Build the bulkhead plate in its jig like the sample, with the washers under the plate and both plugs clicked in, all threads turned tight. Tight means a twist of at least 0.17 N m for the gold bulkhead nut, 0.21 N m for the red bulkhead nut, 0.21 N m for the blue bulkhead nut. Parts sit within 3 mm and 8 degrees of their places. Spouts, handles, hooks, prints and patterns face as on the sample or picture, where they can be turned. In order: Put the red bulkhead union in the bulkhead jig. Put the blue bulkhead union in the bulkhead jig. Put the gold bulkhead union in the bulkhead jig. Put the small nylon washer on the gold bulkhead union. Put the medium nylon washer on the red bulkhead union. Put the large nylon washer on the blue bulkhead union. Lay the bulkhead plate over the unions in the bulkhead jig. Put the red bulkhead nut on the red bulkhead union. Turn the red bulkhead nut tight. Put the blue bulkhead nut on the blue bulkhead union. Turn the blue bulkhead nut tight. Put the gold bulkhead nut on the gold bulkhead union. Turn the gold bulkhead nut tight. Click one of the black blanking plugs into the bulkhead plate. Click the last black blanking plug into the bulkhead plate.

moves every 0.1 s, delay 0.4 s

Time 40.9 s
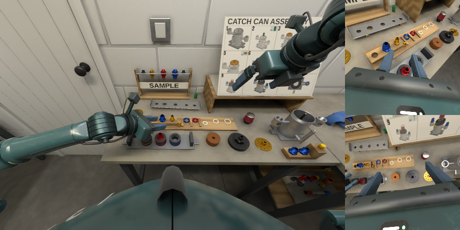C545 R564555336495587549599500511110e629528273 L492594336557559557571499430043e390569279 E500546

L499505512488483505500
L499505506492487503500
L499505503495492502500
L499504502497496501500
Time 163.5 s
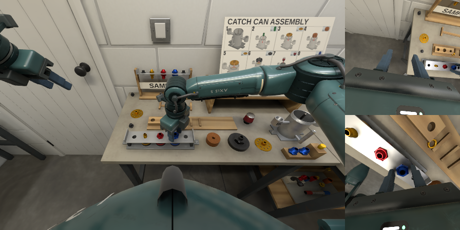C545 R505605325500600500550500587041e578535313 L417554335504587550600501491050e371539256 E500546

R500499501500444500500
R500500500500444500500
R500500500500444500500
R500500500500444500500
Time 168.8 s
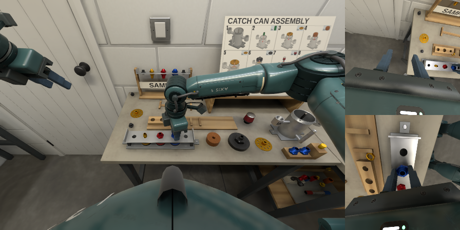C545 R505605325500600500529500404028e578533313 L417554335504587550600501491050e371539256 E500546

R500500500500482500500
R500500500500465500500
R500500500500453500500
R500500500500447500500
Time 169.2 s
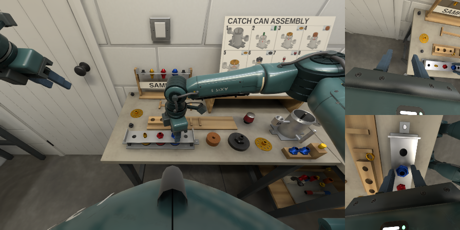C545 R505605325500600500529500404041e577533313 L417554335504587550600501491050e371539256 E500546

R500500500500445500500e500499500
R500500500500445500500
R500500500500444500500
R500501500500444500500
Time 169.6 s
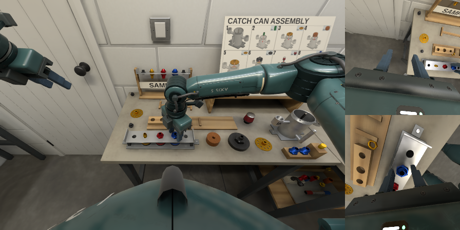C545 R505605325500600500568500427041e578534313 L417554335504587550600501491050e371539256 E500546

R500500501500443500500
R500500501500444500500
R500500500500444500500
R500500500500445500500e499497500
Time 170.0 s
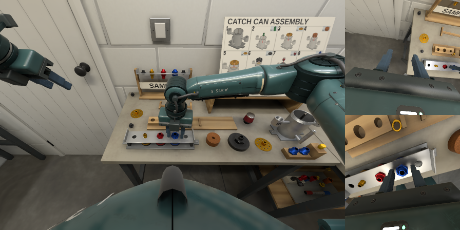C545 R505605325500600500600500500041e578534313 L417554335504587550600501491050e371539256 E500546

R500500500500444500500
R500500500500443500500
R500500500500445500500
R500500500500444500500
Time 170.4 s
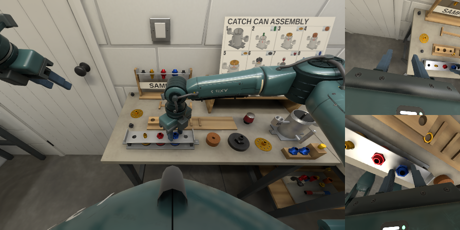C545 R505605325500600500566500575041e578535313 L417554335504587550600501491050e371539256 E500546

R500500500500444500500
R500500500500443500500
R500500500500444500500
R500500500500444500500e500498500
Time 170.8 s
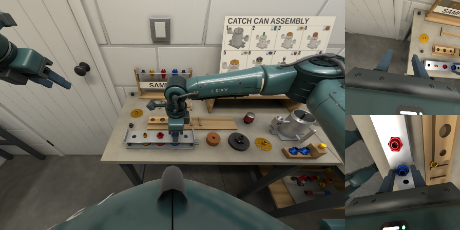C545 R505605325500600500489500599041e578535313 L417554335504587550600501491050e371539256 E500546

R500500500500444500500
R500500500500445500500
R500500500500444500500
R500500500500445500500
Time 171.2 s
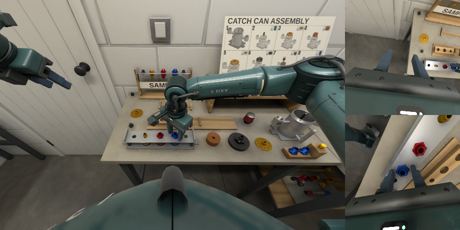C545 R505605325500600500419500558041e578535313 L417554335504587550600501491050e371539256 E500546

R500500500500449499500
R500500500500457499500
R500500500500475500500
hold
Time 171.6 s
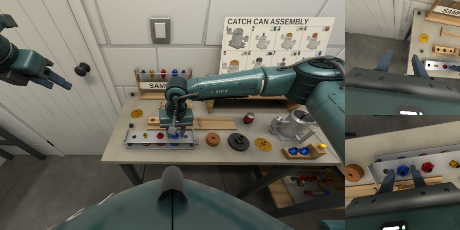C545 R505605325500600500402500479041e578536313 L417554335504587550600501491050e371539256 E500546

hold
hold
R500500500500500500460
hold
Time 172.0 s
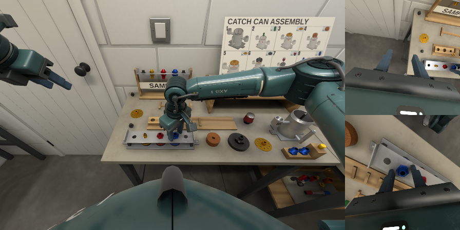C545 R505605325500600500431500428041e578536313 L417554335504587550600501491050e371539256 E500546

hold
hold
hold
hold
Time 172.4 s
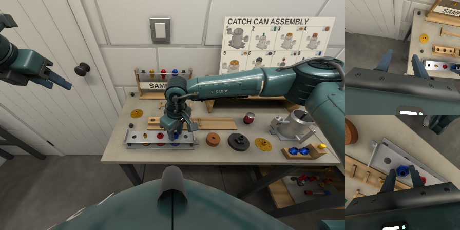C545 R505605325500600500432500427031e578536313 L417554335504587550600501491050e371539256 E500546

R500500500500509500500
R500500500500526500500
R500500500500541500500e499496500
R501500500500551500500
R501500500500554500500
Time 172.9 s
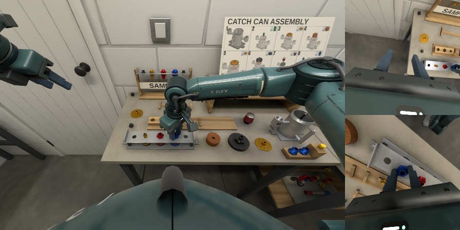C545 R505605325500600500431500428028e578536313 L417554335504587550600501491050e371539256 E500546

R501500500500555500500
R501500500500556500500
R501500501500556500500
R501500501500556500500
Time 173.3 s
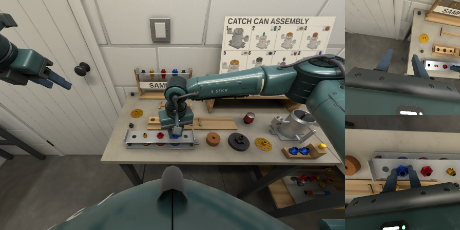C545 R505605325500600500401500483028e578535313 L417554335504587550600501491050e371539256 E500546

R501500500500556500500e500497500
R501500500500556500500
R501500500500556499500
R501500500500556499500
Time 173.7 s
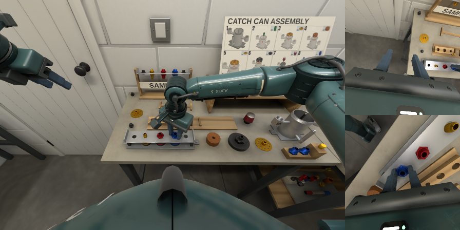C545 R505605325500600500421500562028e578535313 L417554335504587550600501491050e371539256 E500546

R501500500500556500500
R501500500500556500500e499497500
R501500500500556500500
R501500500500556499500
